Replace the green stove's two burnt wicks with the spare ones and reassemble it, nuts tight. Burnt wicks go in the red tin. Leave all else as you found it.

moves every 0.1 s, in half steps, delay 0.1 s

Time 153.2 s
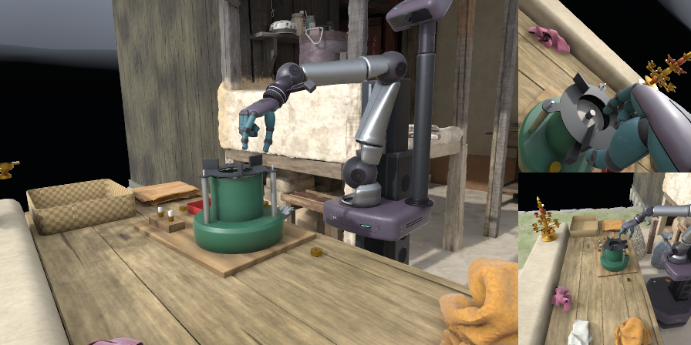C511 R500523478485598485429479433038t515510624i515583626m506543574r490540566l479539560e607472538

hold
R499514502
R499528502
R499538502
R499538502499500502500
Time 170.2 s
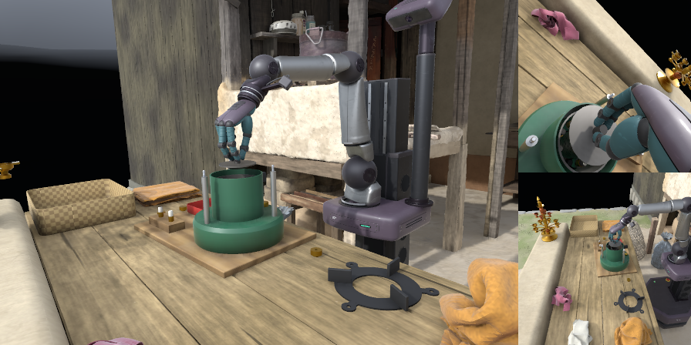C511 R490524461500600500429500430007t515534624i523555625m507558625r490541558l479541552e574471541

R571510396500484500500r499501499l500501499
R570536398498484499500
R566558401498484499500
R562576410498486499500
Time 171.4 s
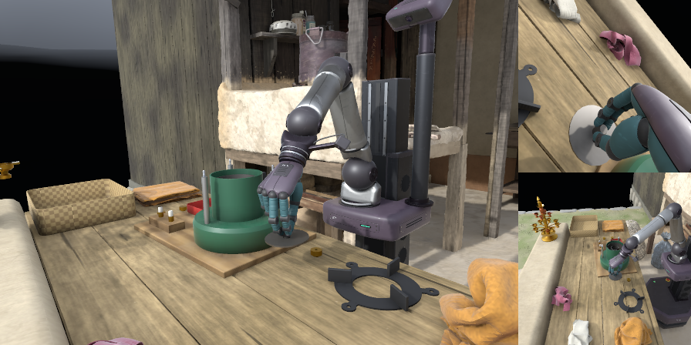C511 R515565423500600500444500417007t516535624i523555625m507558626r490542556l478542551e560478521

R503558499
R501530503
hold
hold
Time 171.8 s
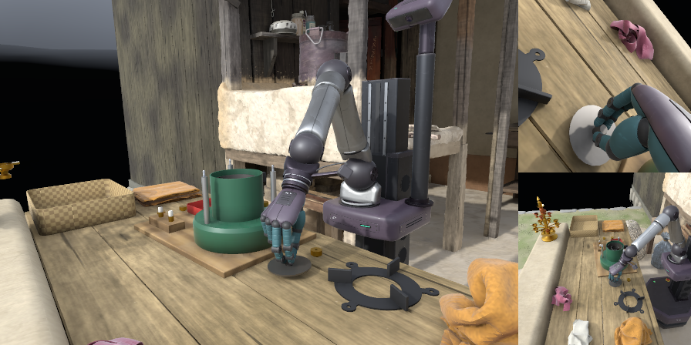C511 R515576422499600500444500417007t516534624i523555625m507558626r490542556l478542551e558479517

R499498502
hold
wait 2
Rt501520493i499492497m498488494r500501499
R498498504
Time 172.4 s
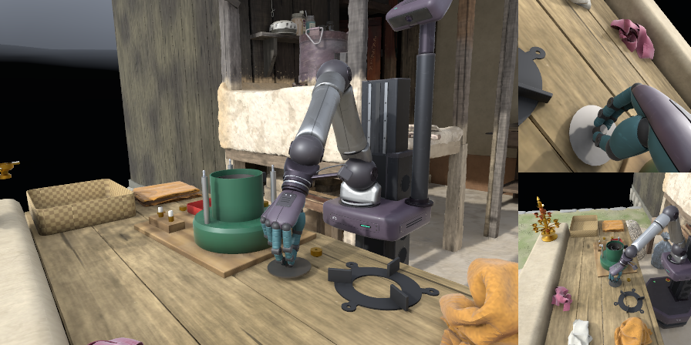C511 R515576422499600500444500417006t516535624i524555625m507558626r490542556l478542551e558479517

hold
hold
hold
hold
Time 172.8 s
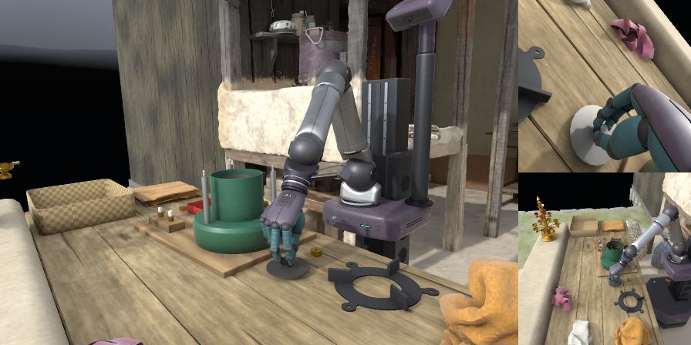C511 R515576422499600500444500417005t516536624i524553624m505558626r490543556l478542551e558479517

Re478506510
Re463508518
Rt500518493i498494498m500487494e451512524
Re450514523
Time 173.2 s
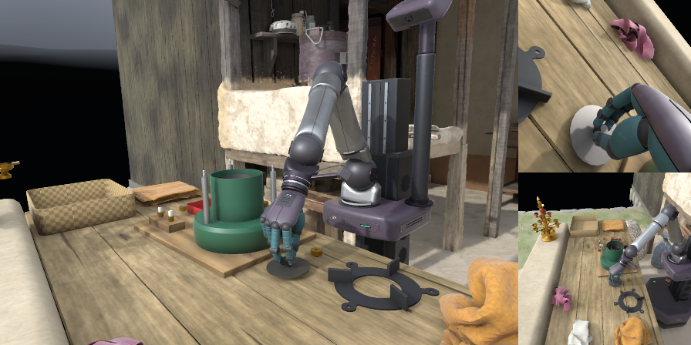C511 R515576422499600500444500417005t516536624i524553625m505558626r490543556l478542551e554480520

Re447518524
Re444522525
Re440526525
R499500502e437530526
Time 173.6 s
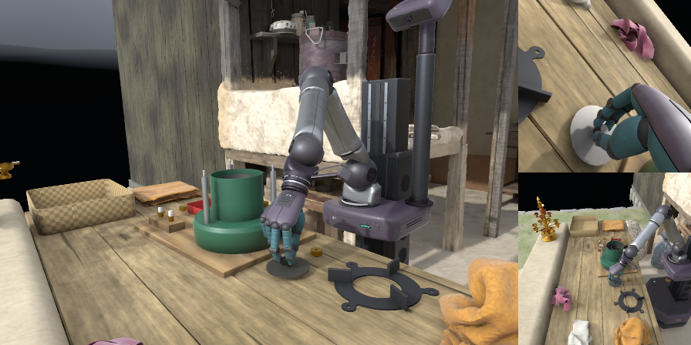C511 R515576422499600500444500417005t516535624i524553625m505557626r490543556l478542551e544484524

Re433536526
Re429542524
Re426550525
Rt499509497i499497499m501493497e438546520
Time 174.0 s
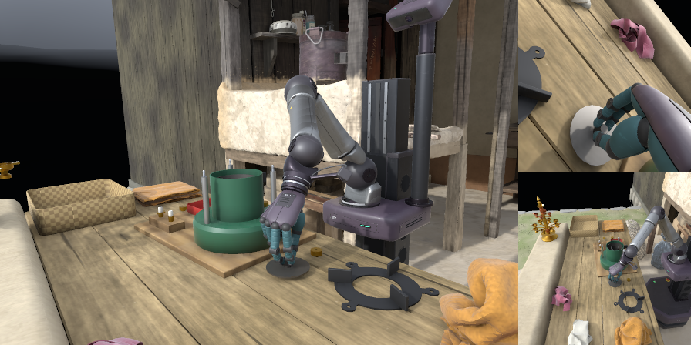C511 R515576422499600500444500417005t516535624i524553625m505557626r490543556l478542551e532491529

R499496502t500499500i500499500m500499500
Rt500498500i500502500m500502500
Rt500497500i500505500m499504500
R501486503t500492500i500513500m500510499r500499502l500499501
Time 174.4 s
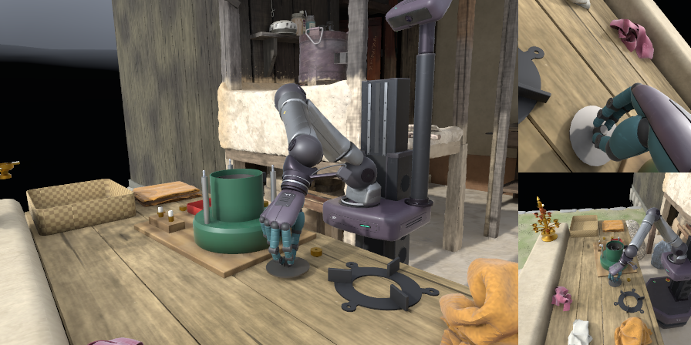C511 R515575422499600500444500417011t515532624i524556625m505560626r490543556l478542551e528494531

R501466503t500492500i500512500m501509499r500497503l501497503
R501434507498502499500t500496500m501506499r500498506l500499504
R500404515497504501500m501501500r500499504l500499503e521476532
R496384527496508505500r500500503l500501504e532466544
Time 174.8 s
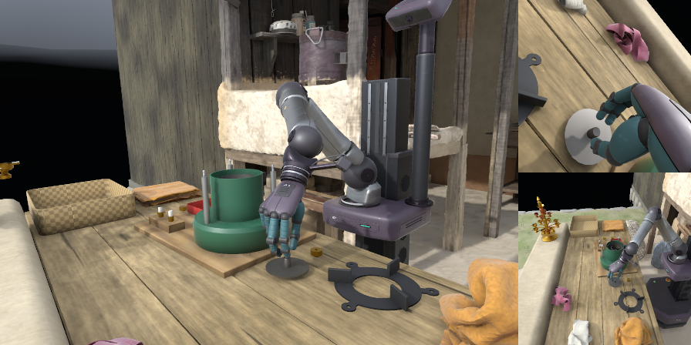C511 R515566423499600499444499417027t515526624i524567625m505568625r490540561l478540555e530491534

R491378538495512506500r500500502l501499504e544458552
R489380552493516510500m501500500r500500502l501499504e561450559
R487386565490520511500r500500502e575448566
R486394577489524515500r500500502e590446571
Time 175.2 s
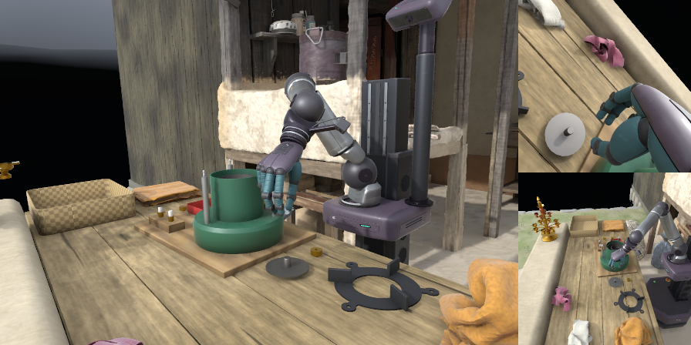C511 R513545431494600495437492423026t515526624i524568625m506568625r490540564l479539559e540483544

R482402586488528516500r500500502e602450574
R480414594488532516500e589464579
R479428601485534517500r500500501e564484585
R477442606484536519500e551496590
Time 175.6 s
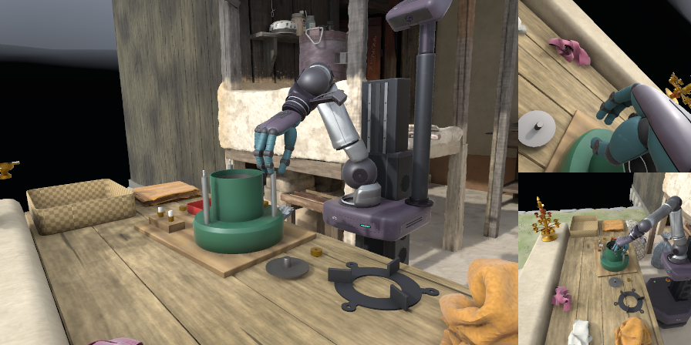C511 R509529446482598489425480437026t515526624i524568625m507568625r490540566l479539560e556476558

R475458610484536519500e540506589
R476480608484536519500e526514585
R478508604484536519500e522518576
R482532586488530516500e510516558
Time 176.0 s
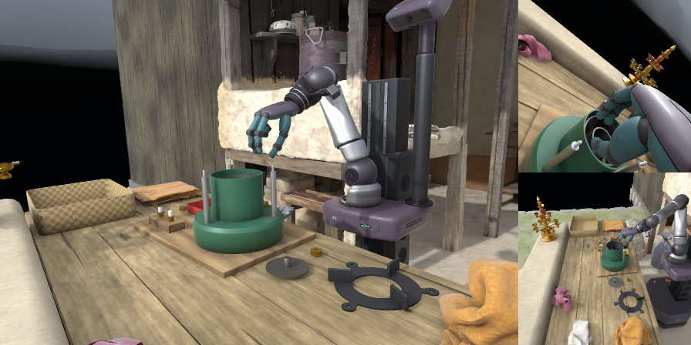C511 R505524465468594486417465457026t515526624i524568625m507568625r490540566l479539560e562478573

R489548557490520511500e495514535
R494544528e483512517
R497528512
hold
